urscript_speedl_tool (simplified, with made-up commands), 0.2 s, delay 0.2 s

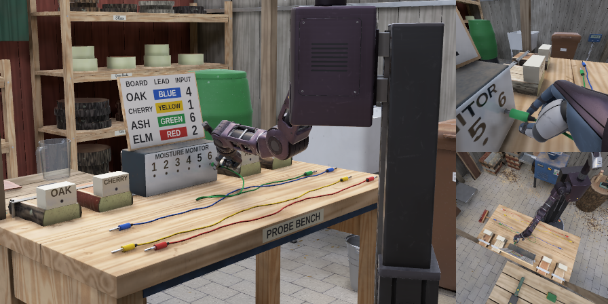R -28 419 1964, -45 77 45, 71 0 71, 7, tips 13 24 105, 13 52 106, 5 36 62, -8 34 55, -18 33 49. Base. Camera 478, 0 19 98, 100 0 0

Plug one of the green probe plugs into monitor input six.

speedl(in_tool([-0.002, -0.001, -0.003, 0.00, 0.00, 0.00]), a=5)
rq_move(251)
set_thumb([0.000, 0.000, 0.000])
set_index([0.002, -0.013, 0.000])
set_middle([0.000, 0.000, 0.000])
set_ring([0.000, 0.000, 0.000])
set_little([0.000, 0.000, 0.000])
set_base([0.000, 0.000, 0.00])
